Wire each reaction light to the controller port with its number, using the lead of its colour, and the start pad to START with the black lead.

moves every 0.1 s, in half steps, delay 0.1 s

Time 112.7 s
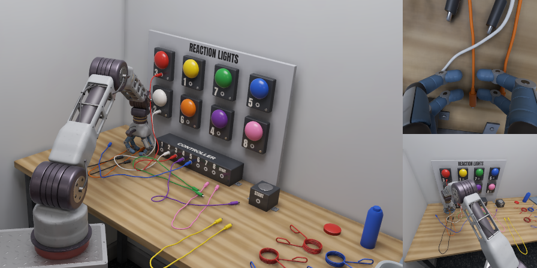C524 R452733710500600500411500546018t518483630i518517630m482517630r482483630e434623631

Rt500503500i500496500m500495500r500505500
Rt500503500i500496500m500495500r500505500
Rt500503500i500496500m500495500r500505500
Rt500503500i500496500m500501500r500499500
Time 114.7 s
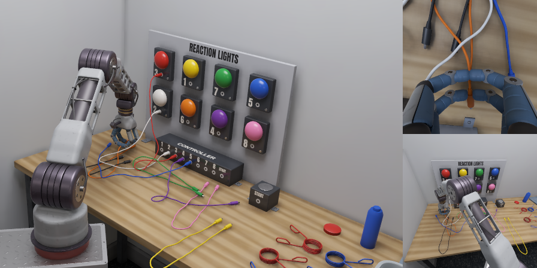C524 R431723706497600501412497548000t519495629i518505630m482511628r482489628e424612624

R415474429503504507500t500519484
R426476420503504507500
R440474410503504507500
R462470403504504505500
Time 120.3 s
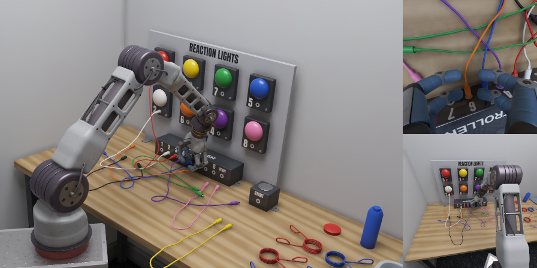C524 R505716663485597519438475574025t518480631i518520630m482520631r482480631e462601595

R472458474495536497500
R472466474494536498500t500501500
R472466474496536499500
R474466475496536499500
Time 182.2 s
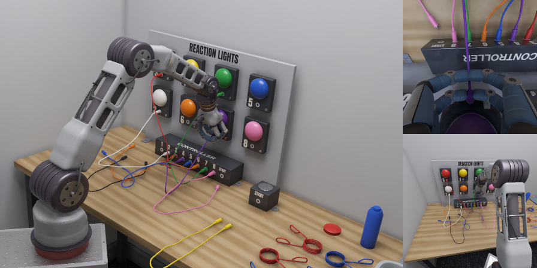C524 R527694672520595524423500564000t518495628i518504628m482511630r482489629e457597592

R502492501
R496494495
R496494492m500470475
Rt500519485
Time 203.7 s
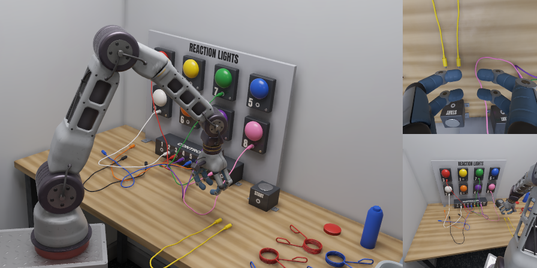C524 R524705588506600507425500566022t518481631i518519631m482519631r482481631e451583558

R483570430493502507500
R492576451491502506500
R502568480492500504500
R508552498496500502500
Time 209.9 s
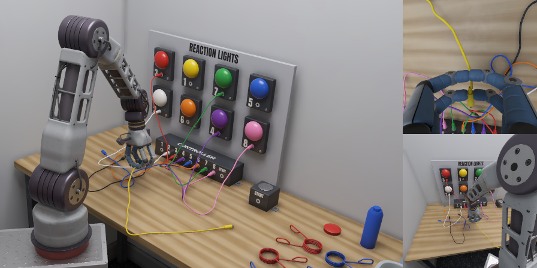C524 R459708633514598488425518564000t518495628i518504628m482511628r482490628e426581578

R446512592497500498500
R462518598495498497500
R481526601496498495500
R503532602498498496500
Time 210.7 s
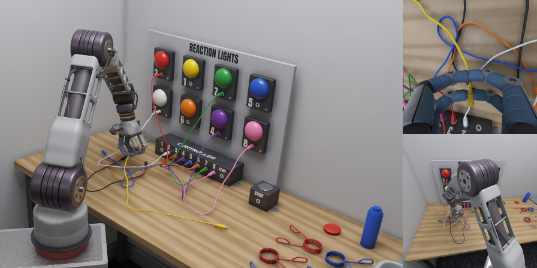C524 R452717671519597484425525561000t518495628i518504628m482511628r482490628e426597608

R540530562499498497500
R541526553499498497500
R537524545
R532520539
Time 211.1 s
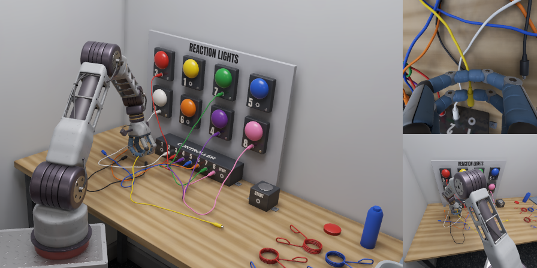C524 R461724685521596483425527561000t518495628i518504628m482511628r482490628e432610622

R522514525
R510506510
hold
hold
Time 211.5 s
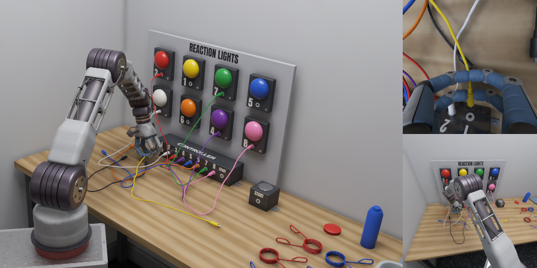C524 R465726690521596483425527561000t518495628i518504628m482511628r482490628e434614624

R509500511498502499500
R520500521498504499500
R521502522
R516500519
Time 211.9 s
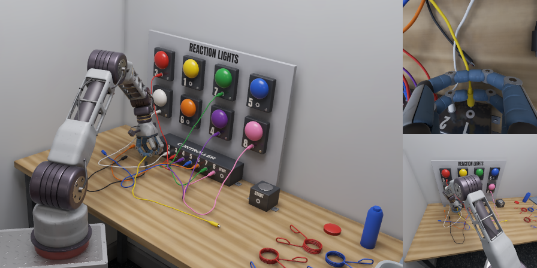C524 R468726692521596482426528562000t518495628i518504628m482511628r482490628e435617626

R513500516
R511500512
R510502514
R511500515
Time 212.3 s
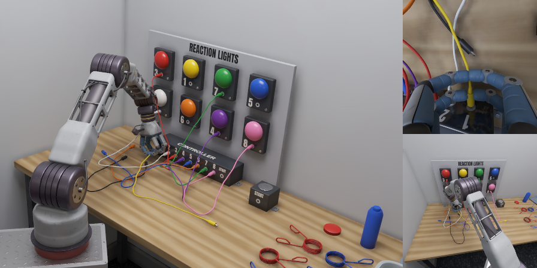C524 R470727695521596482426528562000t518495628i518504628m482511628r482490628e436619628

R513500516
R513500516
R511500515r500529478
R509500511
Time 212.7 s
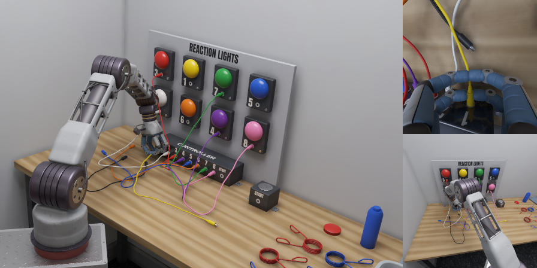C524 R471727697521596482426528562000t518495628i518504628m482511628r482489628e437621629

R502500504
R497500498
R498500496
R499500497
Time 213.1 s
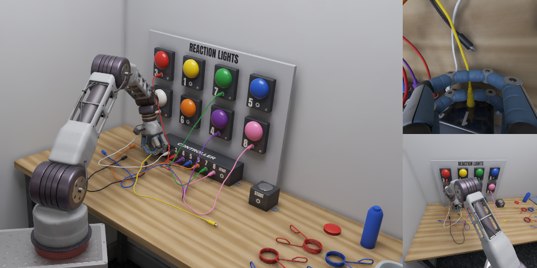C524 R471727696522596483426528562000t518495628i518504628m482511628r482490628e437619628

R499500497500502500500
hold
hold
R503502502i500473477
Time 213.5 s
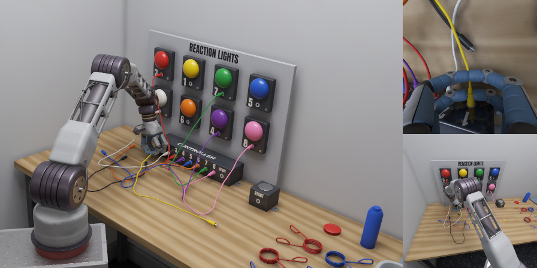C524 R471726696522596482427528562000t518495628i518504628m482511629r482490628e437619628

R505502506t501511491i500481485m500478485r500521485
Rt500498499i500499497m500494497r500506497
R503496502t500488502i500513502m500506502r500493502
R498474496502504501500t500486502i500516502m500509502r500491502
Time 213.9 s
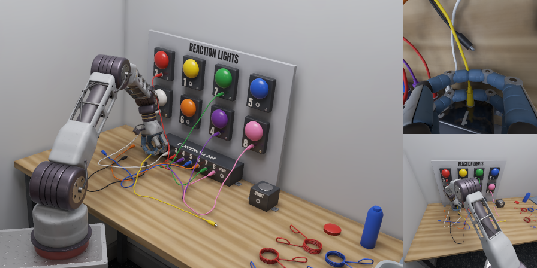C524 R471726697522596482427528562001t518490629i518507629m482513629r482488629e437620628

R489450485501510503500t500488502i500516503m500509502r500491502
R474436460501518503500t500495501i500507501m500505501r500495501
R460436438502524504500t501500500i500501500m500501500r500499500
R454440422504528505500t500502500
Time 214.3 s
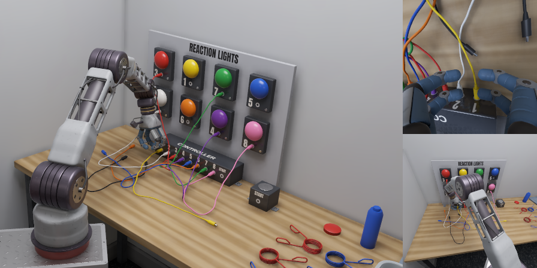C524 R466715689518597482434526571025t518480631i518520631m482520631r482480631e434609620

R451448416504530505500
R451452416503530502500
R454452415503530502500m500499500
R465458410504532505500
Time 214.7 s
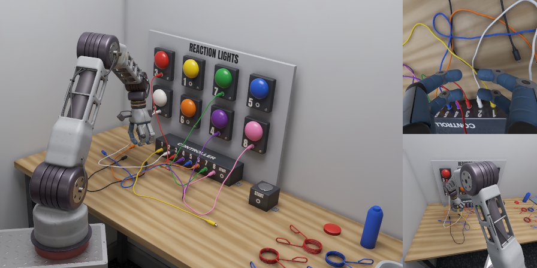C524 R456704672512598482451522584022t518481631i518519631m482520631r482480631e429595604

R478462405504534505500
R496468403505536503500
R514476403505536503500
R536486406505534503500
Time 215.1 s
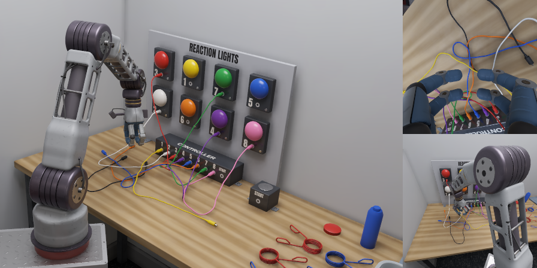C524 R454697651505599484473517595022t518481631i518519631m482519631r482480631e427584585

R551496409504534501500
R560500413504532501500
R563504415504530501500
R567506417504530501500
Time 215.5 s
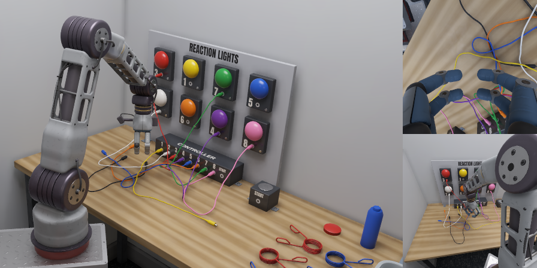C524 R466697633500599488496512599022t518481631i518519631m482519631r482480631e429580572

R567504417506530499500
R568504416506530499500
R568504416504530498500
R567508417504530498500
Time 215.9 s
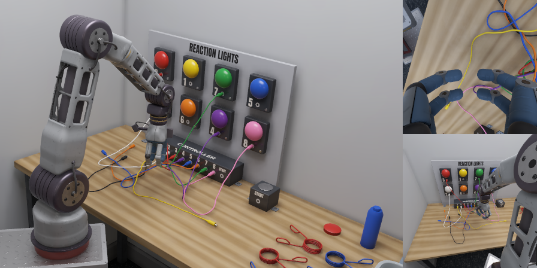C524 R480698615498600492518508598022t518481631i518519631m482519631r482480631e431578564

R565512416504530498500
R562518414504532498500
R556528415504532498500
R547546421505530496500
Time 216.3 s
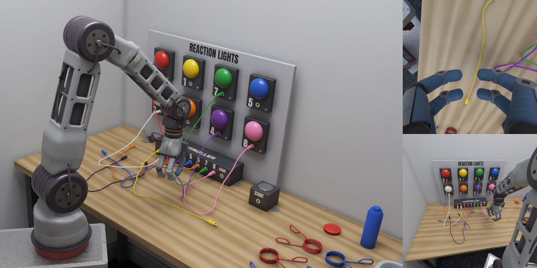C524 R493702597498600496540504592022t518481631i518519631m482519631r482480631e435578559

R543562435503528495500
R545568466502524497500
R552568495501520498500
R557562513501514498500
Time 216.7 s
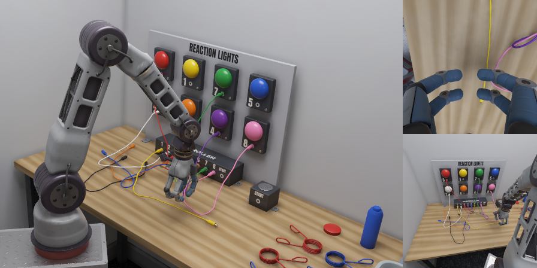C524 R502715589499600499556502583022t518481631i518519631m482519631r482480631e447582561

R554556520502512497500
R547546520501510498500
R537536516501508498500
R522520510
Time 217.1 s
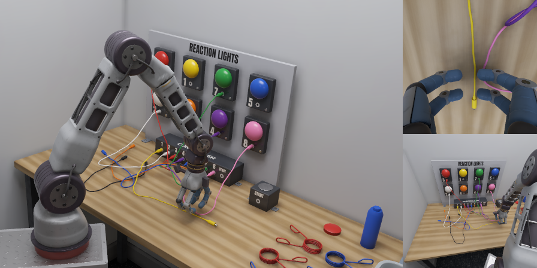C524 R513726593499600500562500579022t518481631i518519631m482519631r482480631e460589567

hold
hold
R500500500
R504502498
R516504487
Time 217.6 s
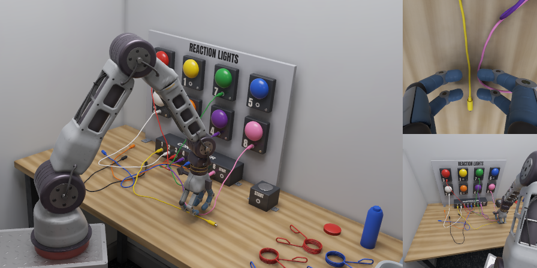C524 R513726593500600500562500578022t518481631i518519631m482519631r482480631e462589568

R530510474
R536518469
R536526469
R524528480
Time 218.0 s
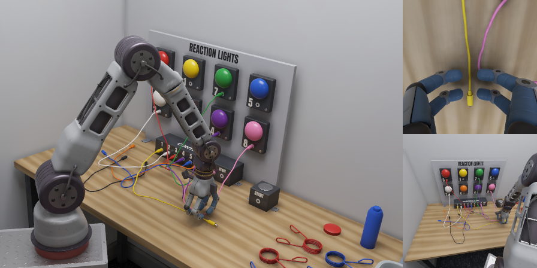C524 R519729589500600500562500578022t518481631i518519631m482519631r482480631e465591566

R510526492
R501516498
hold
hold
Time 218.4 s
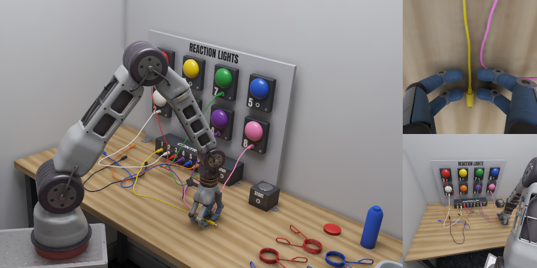C524 R522733587500600500562500578022t518482630i518519630m482519630r482481630e470594566

hold
Rt500503500i500497500m500496500r500503500
Rt500504500i500495500m500495500r500504500
Rr500504500
Rt500503501i500496501m500495501r500504501
Ri500496501m500496501r500504501
